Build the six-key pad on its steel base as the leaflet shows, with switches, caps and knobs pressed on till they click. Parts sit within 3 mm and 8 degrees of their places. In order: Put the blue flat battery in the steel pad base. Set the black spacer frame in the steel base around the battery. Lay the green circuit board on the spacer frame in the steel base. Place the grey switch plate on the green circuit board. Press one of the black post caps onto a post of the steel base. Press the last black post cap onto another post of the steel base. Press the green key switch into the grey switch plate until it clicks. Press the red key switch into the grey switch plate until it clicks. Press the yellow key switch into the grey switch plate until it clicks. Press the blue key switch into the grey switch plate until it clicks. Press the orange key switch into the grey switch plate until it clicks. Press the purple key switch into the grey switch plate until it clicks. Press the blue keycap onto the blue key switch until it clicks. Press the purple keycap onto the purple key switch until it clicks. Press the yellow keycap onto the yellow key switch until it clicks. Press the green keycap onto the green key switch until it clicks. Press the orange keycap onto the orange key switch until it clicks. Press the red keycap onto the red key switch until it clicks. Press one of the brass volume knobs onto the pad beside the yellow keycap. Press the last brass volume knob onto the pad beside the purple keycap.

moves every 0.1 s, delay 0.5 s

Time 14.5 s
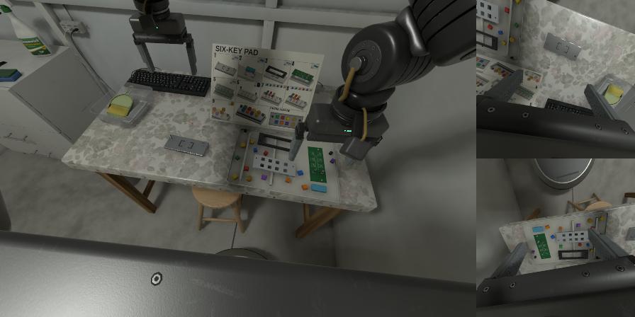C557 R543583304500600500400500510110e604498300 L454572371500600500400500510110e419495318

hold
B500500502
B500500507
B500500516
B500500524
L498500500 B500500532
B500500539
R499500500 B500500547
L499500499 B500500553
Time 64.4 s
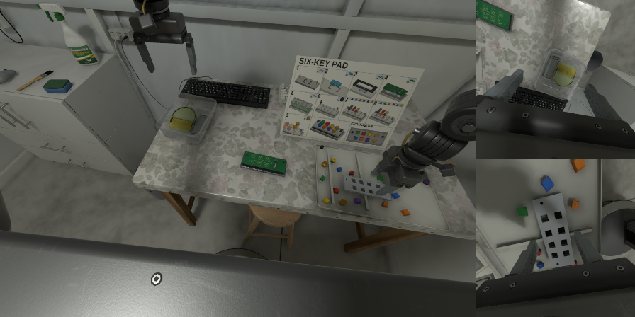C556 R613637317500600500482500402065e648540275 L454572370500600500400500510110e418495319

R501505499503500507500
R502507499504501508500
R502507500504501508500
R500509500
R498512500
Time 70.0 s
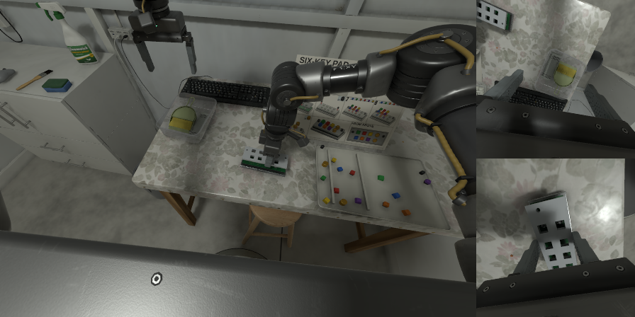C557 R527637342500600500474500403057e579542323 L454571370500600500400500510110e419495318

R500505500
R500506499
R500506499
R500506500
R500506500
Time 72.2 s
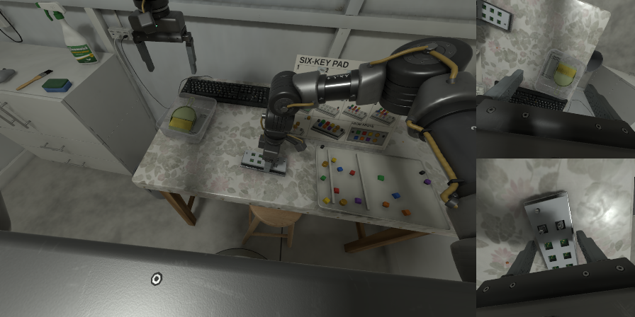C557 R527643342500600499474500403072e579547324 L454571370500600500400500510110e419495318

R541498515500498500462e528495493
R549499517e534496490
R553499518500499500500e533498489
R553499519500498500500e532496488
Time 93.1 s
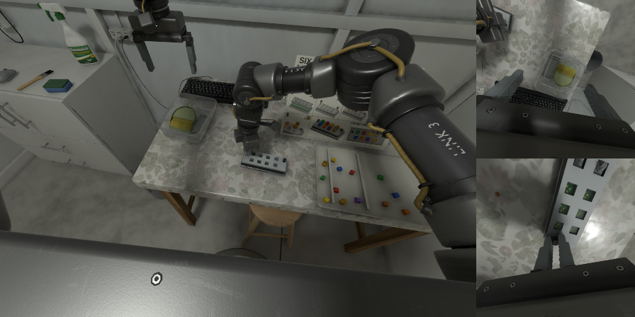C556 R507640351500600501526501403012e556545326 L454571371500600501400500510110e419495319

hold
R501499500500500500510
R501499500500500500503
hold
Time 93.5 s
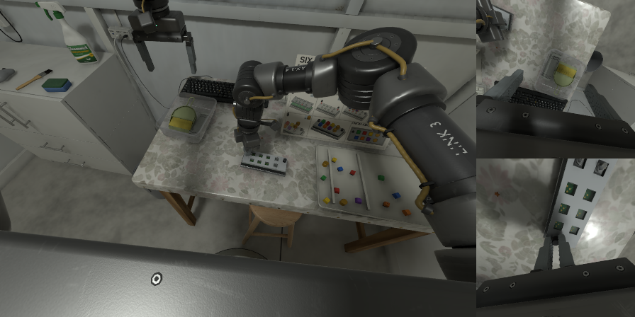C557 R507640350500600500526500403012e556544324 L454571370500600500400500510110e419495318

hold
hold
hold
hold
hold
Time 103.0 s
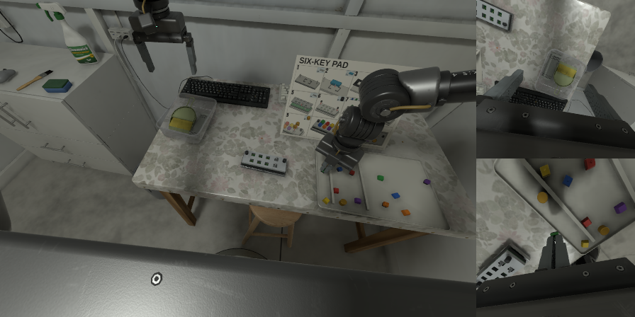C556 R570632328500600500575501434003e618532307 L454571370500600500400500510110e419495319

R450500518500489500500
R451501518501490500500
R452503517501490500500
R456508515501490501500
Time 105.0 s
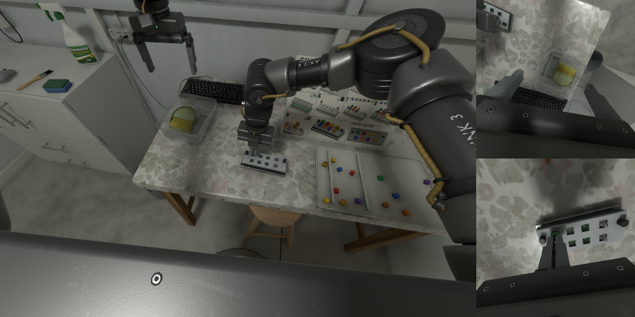C557 R513638348500600500597500474003e561539324 L454572370500600500400500510110e419495318

R500500499
R500499499
hold
hold
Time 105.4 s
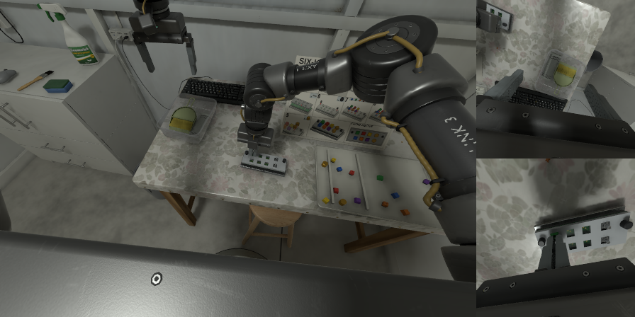C556 R513640349500600500597500475003e561541325 L454571371500600500400500510110e419495319

hold
R500499500500500500510
R500499500500500500507
hold
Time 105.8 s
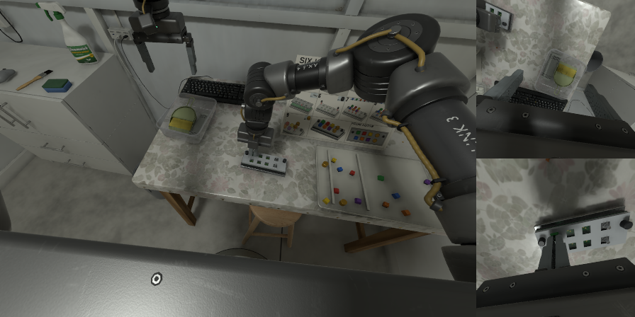C557 R513639348500600500597500475003e561540324 L454572370500600500400500510110e419495318

hold
hold
hold
R500488500e501489499
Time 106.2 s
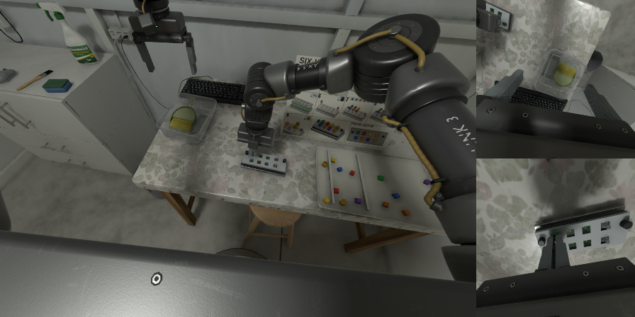C557 R513639348500600500597500475005e561540324 L454572370500600500400500510110e419495318

R502476500e503481498
R509477499500501500500e510480497
R518487496500503500500e519489498
R531494494500504500500e531493498
R541497493500504500500
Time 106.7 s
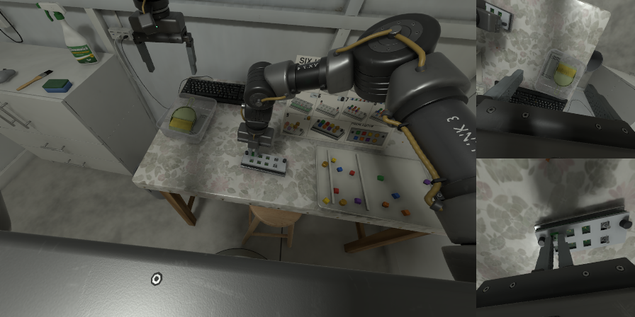C557 R513639348500600500597500475009e561540324 L454572370500600500400500510110e419495318

R549500491500505500500
R553500490500505500500
R554500490500506500500
R553500490499505500500e546497486
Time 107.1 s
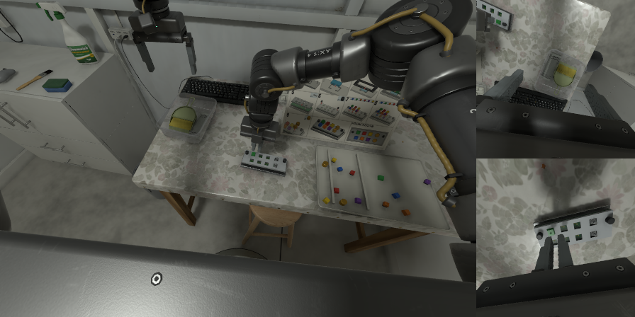C556 R517631348500600500596500473009e566533324 L454571370500600500400500509110e419495319

R554500490499506500500e545495483
R553500490500506500500
R554500490500505500500
R553500490500505500500
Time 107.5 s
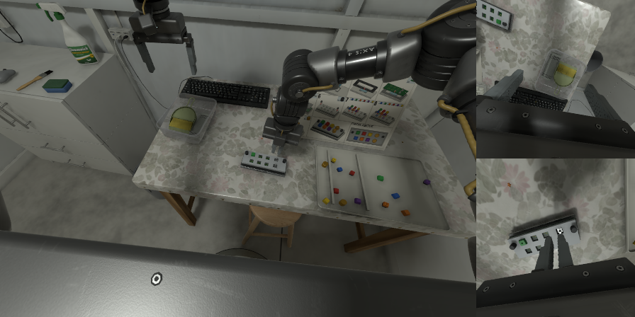C557 R536631344500600500594500467009e584532321 L454572370500600500400500510110e419495318

R553500490500506499500
R554500490500506499500
R553500490500505500500
R552502490500505500500e537508469
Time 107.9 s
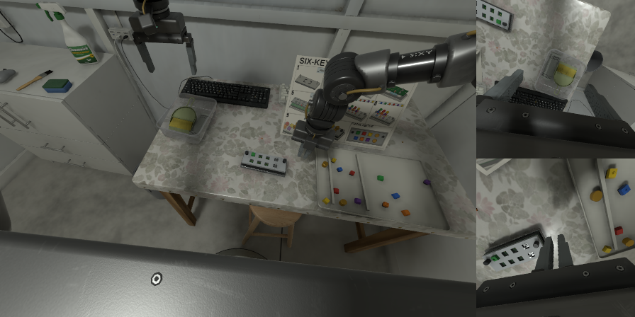C557 R558631340500600500591500459009e604530314 L454572370500600500400500510110e419495318

R547507491500505500500e529512474
R540512493499505500500
R527516495
R513515498500502499500
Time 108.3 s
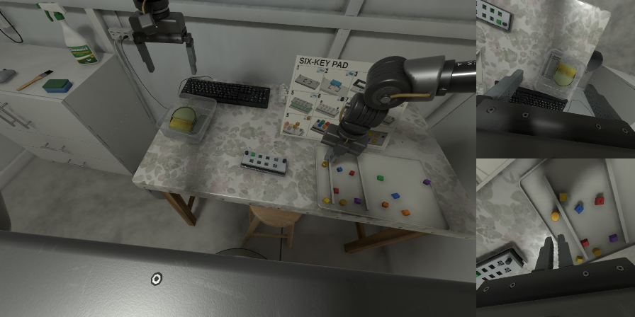C557 R580631336500600500588500452009e622531304 L454572370500600500400500510110e419495318

R504510500
hold
hold
hold
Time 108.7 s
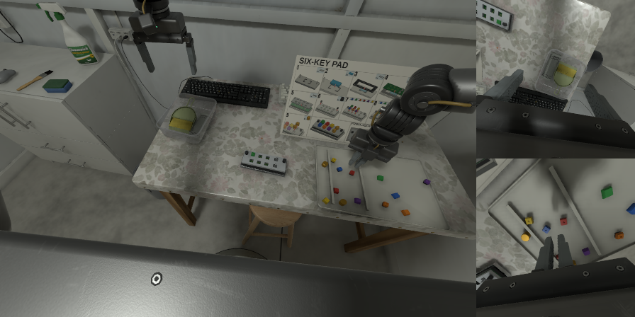C556 R600634333499600500584501446009e635535292 L454572370500600500400500510110e418495319

R500505499
R500511499501501500500
R500515499
R500515499
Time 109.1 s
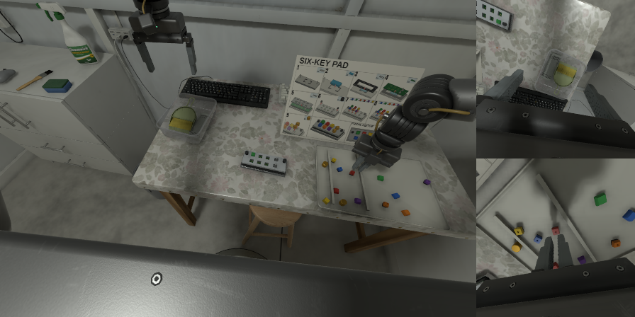C557 R603638332500600500583500444009e636537291 L454572370500600500400500510110e419495318

R500511500e500513501
R500507500e502511499
R500503500e501507499
Re501504499
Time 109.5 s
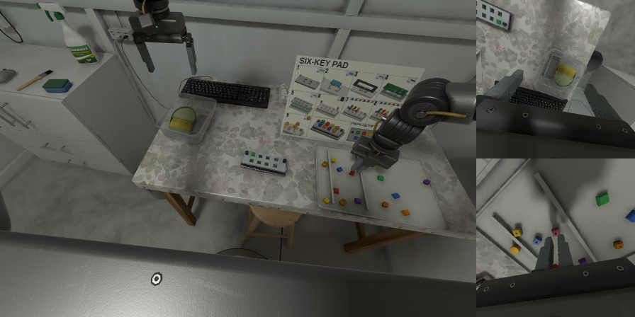C557 R603641332500600501583500444009e636539291 L454572370500600500400500510110e419495318

hold
hold
R500500500500500500491
hold
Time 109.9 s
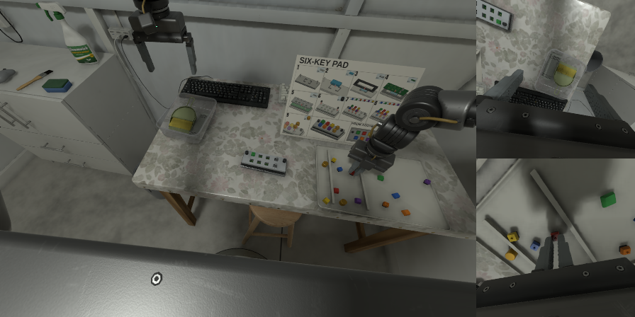C557 R603645332500600501583500444009e636543292 L454571370500600500400500510110e419495318

hold
hold
hold
hold
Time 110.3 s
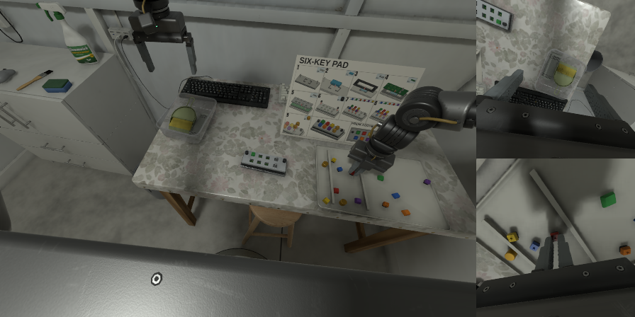C557 R604645332500600501582500443009e637544291 L454571370500600500400500510110e419495318

R500490499
R498480500499499500500
R492469501499498500500
R483465503500496500500
R468469506500495500500
R454479508499494500500e474484525
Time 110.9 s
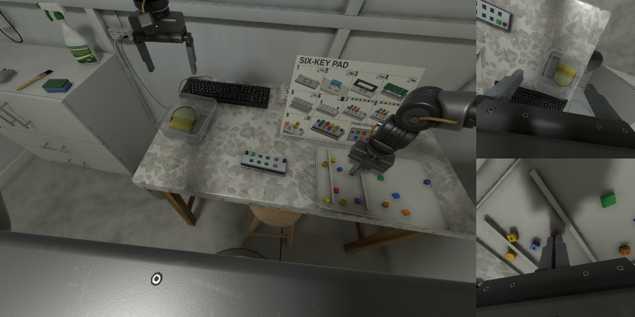C557 R604645332500600501582500443003e637544291 L454571370500600500400500510110e419495318

R446490510499494500500e464489533
R444497510500494500500
R443500510500494500500
R443500510500494500500
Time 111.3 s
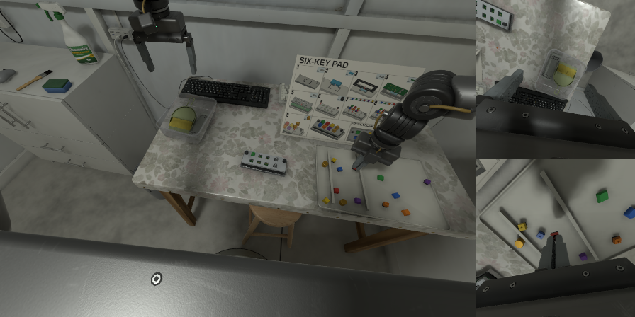C556 R600634332500600500584500446003e636538291 L454571370500600500400500510110e419495318

R443500510500494501500
R444500510500494501500e455499524
R444499510500494500500
R444500510501494500500
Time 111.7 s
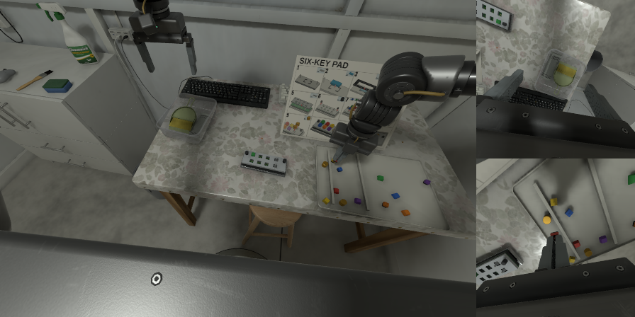C557 R580629336500600500588500453003e624534303 L454572370500600500400500510110e419495318

R443501510501494500500
R445502509500495500500
R450507508500495500500
R458513508501495501500
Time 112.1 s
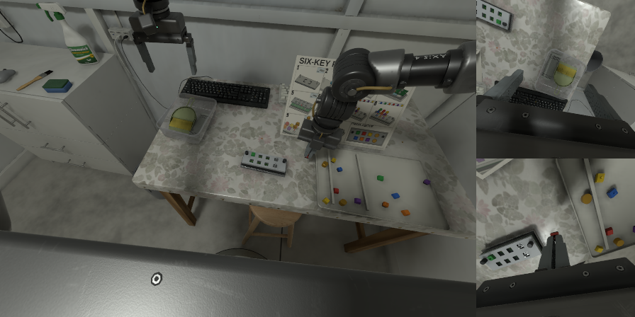C557 R556629340500600499592500461003e605534315 L454572370500600500400500510110e419495318

R473517505501496501500
R487516502
R496510501500499500500
hold
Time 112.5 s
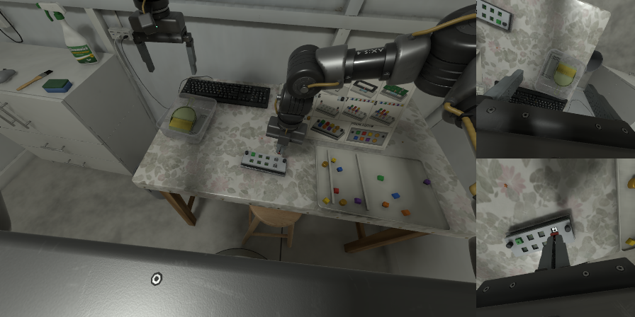C557 R533629344501600500595499469003e583535322 L454571370500600500400500510110e419495318

hold
hold
hold
R501502500
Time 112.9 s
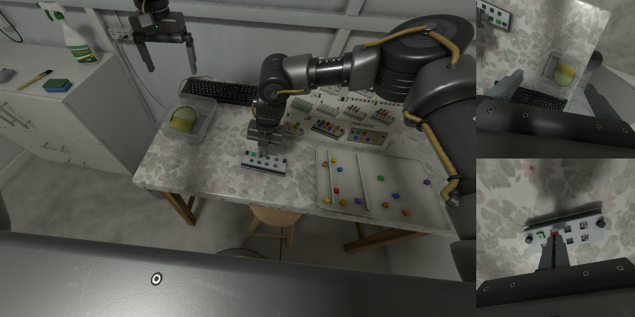C557 R520635346500600500597500474003e571540324 L454572370500600500400500510110e419495318

R500505500
R500508499
R500509499e501503501
R500512500e500505501
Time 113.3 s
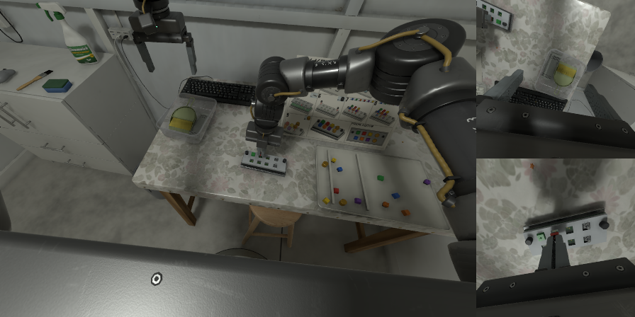C557 R520636346500600500597500475003e570541324 L454572370500600500400500510110e419495318

R500516500500500500500e498508501
R500516500
R500512500
R500505499
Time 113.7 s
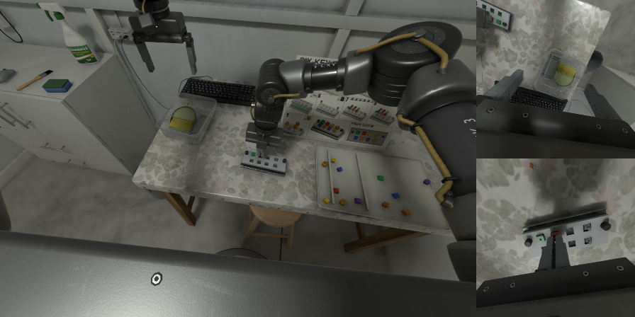C557 R520638346500600500597500474003e570542324 L454572370500600500400500510110e419495318

R500500499
R500499499
hold
hold
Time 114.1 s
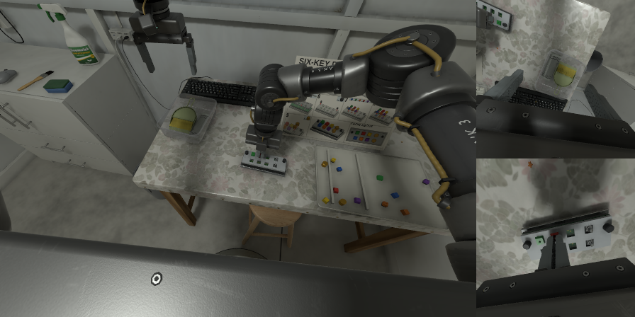C556 R520640347500600501597500474003e570543325 L454572371500600500400500510110e419495319

R500499500
R500499500500500500510
R500499500500500501507
hold
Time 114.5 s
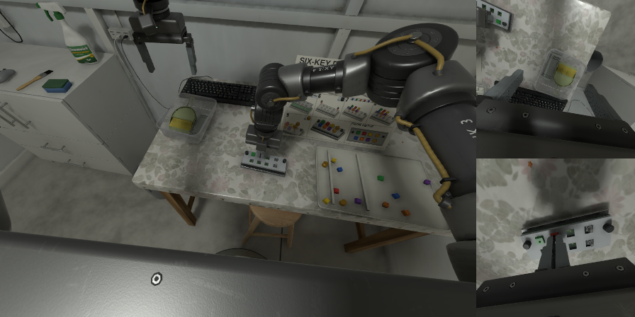C557 R520640346500600500597500474003e570543324 L454572370500600500400500510110e419495318

R500500499500500500500
hold
R500500500
hold
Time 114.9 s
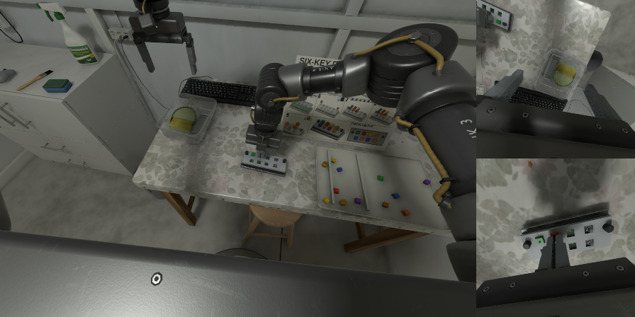C557 R520640346500600500597500474008e570543324 L454572370500600500400500510110e419495318

hold
hold
R500487500
R502476500
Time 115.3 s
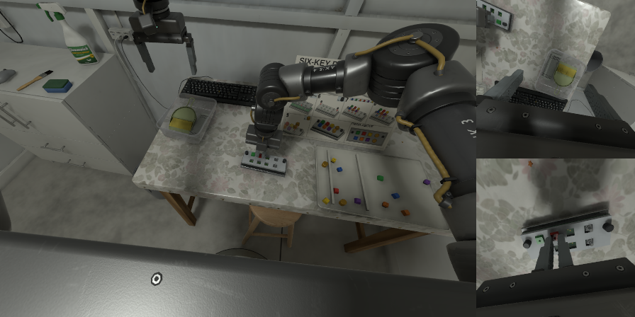C557 R520639346500600500597500474009e570543324 L454572370500600500400500510110e419495318

R509478500500501500500
R519488499499503500500
R532494499499505500500
R543497500500506500500
R551499499500508500500
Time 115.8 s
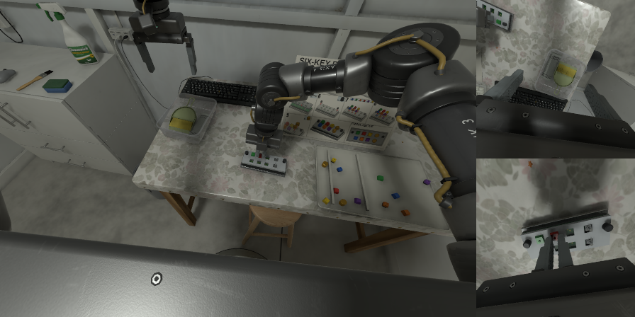C557 R520638346500600500597500474009e570542324 L454572370500600500400500510110e419495318

R554500499500508500500
R556500499500508500500e545496485
R556500499500508500500
R555500499500509500500
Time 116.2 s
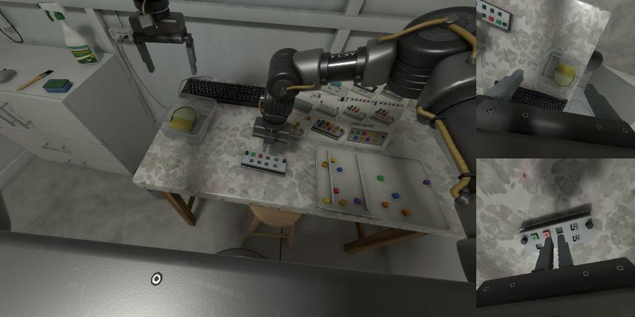C557 R527631346500600500596500471009e578537323 L454572370500600500400500510110e419495318

R555500499500509499500
R556501499500508499500
R555502499500508500500
R550507500500508500500
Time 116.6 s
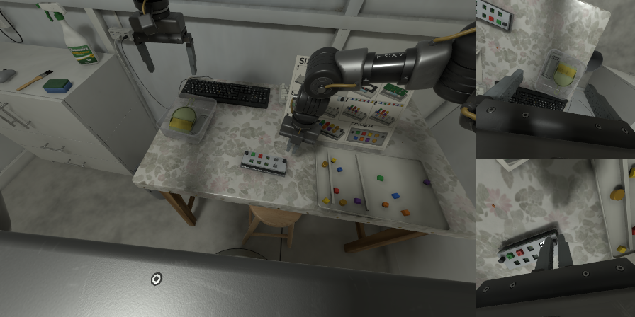C557 R549631346500600500592501460009e597536318 L454572370500600500400500510110e418495318

R543512500500507500500e521505485
R528516499500505499500
R514515500500503499500
R504510500
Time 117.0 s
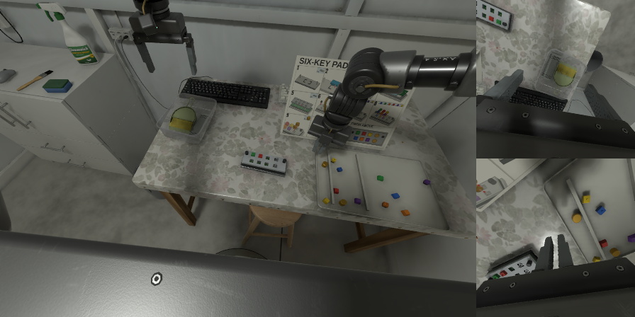C557 R572631346500600500586500449009e614536310 L454572370500600500400500510110e418495318

R501503500500501500500
R500500500
hold
R499501500
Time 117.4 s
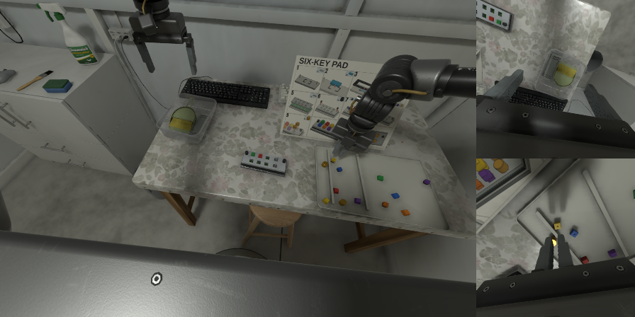C556 R589635346500600500581500441009e624538303 L454572370500600500400500510110e418495318

R499505500
R499511499500501500500
R500514499
R500514500
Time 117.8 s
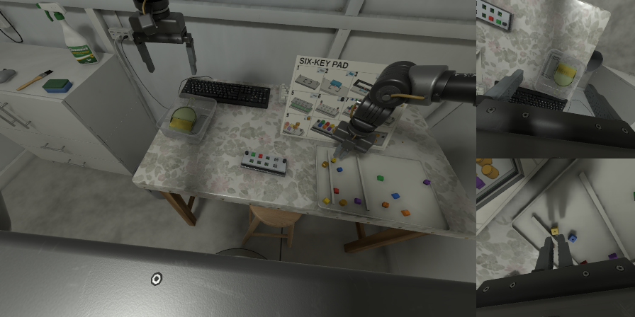C557 R591638346500600500580500440009e624540303 L454572370500600500400500510110e419495318

R500511500
R500508500
hold
hold
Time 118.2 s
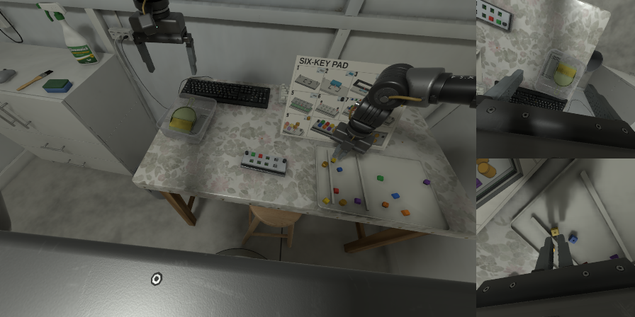C557 R591640346500600500579500439009e624542304 L454572370500600500400500510110e419495318

hold
R500500500500500500491
hold
hold
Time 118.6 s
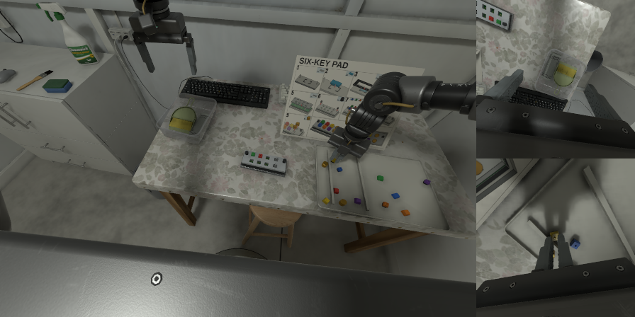C557 R591645346500600500579500439009e623545304 L454572370500600500400500510110e419495318

hold
hold
hold
R500491499
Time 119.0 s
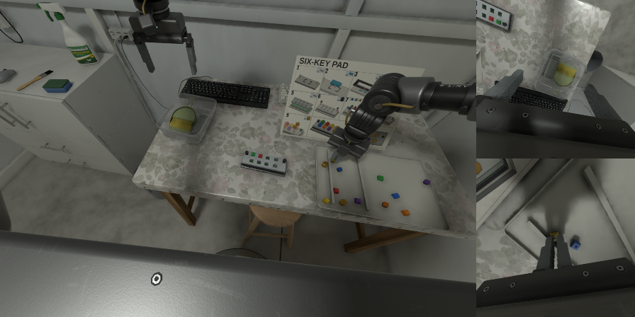C557 R591645346500600500579500439003e623545305 L454572370500600500400500510110e419495318

R499482499
R495471500500498500500
R487467500500495500500
R473469500500493500500
R460478499500492500500
R451487500500492500500e470489519
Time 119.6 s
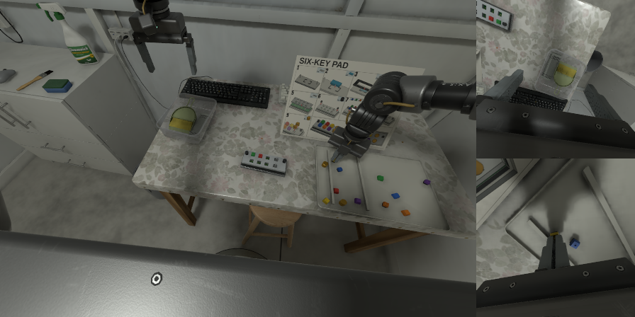C557 R591643345500600500579500439003e623544304 L454572370500600500400500510110e418495318

R449494500499492500500
R448498499499492500500
R448500499500492500500
R448500499500492500500
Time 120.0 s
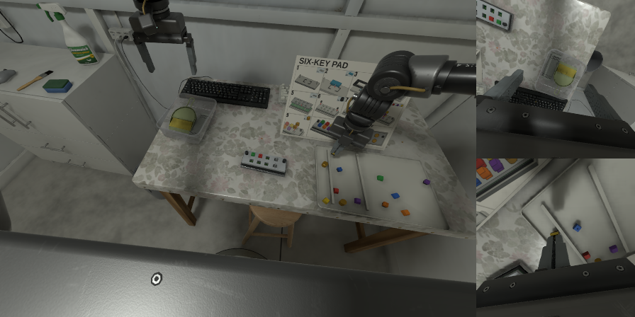C556 R583631346500600500583500445003e622537305 L454572370500600500400500510110e418495319

R449500499500492501500
R448501499500492501500e458501515
R449504499500492500500e458500513
R455508500501492500500
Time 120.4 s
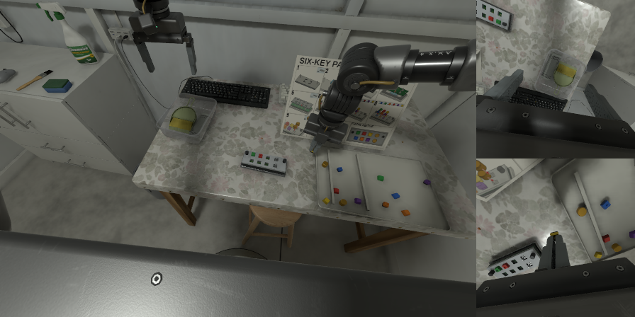C557 R562629345500600500589500455003e609534312 L454572370500600500400500510110e419495318

R462513499500493500500
R476516500500495501500
R489516500
R497510500501499500500
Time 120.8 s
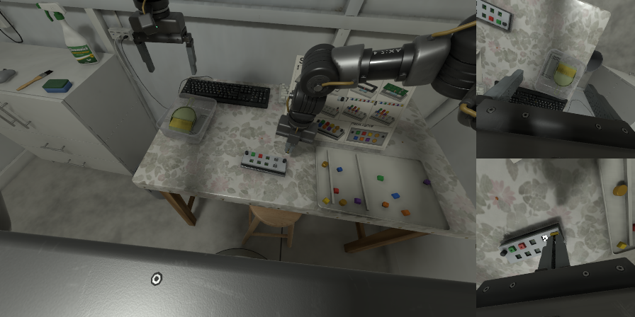C557 R540629345500600500594500466003e592535320 L454572370500600500400500510110e419495318

hold
hold
hold
R501503500
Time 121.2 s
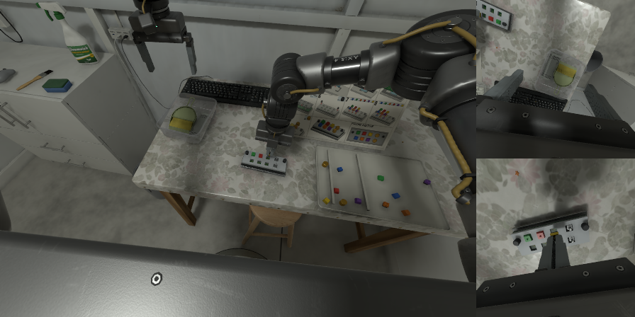C557 R527634345500600500597500474003e578538323 L454572370500600500400500510110e419495318

R501506500499499500500
R501508499
R500508499
R500512499
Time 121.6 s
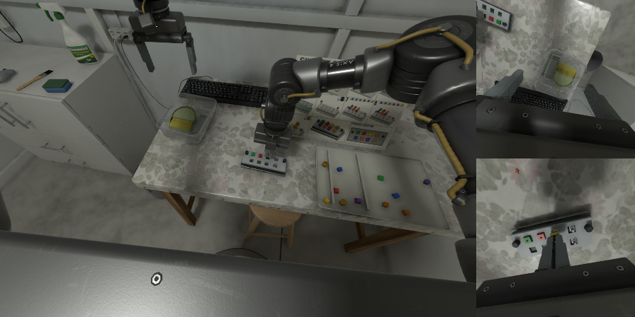C556 R526636345500600500597500474003e577540324 L454571370500600500400500510110e419495318

R500516499
R500515499
hold
R500505499
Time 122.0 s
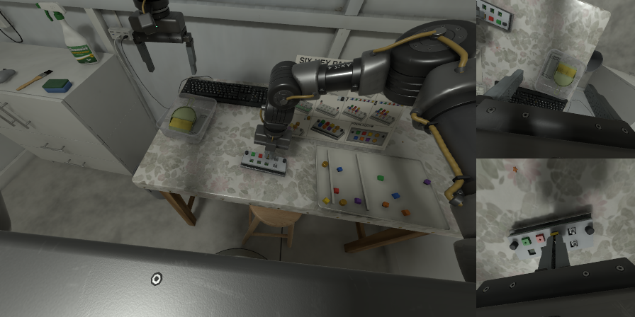C557 R527638345500600500597500475003e577541324 L454572370500600500400500510110e419495318

R500500499
R500499499
hold
hold
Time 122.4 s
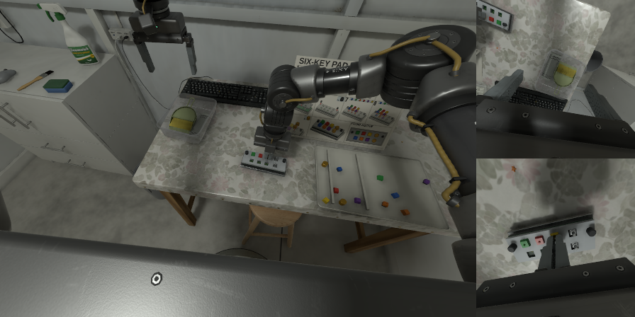C556 R527640345500600501597500475003e576543325 L454571371500600500400500510110e419495319

R500499500
R500499500500500500510
R500499500500500500507
hold
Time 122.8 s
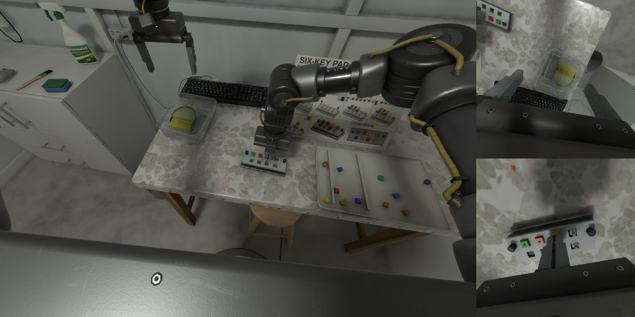C557 R527639344500600500597500475003e577542324 L454572370500600500400500510110e419495318

hold
hold
hold
R500487500
R501476499
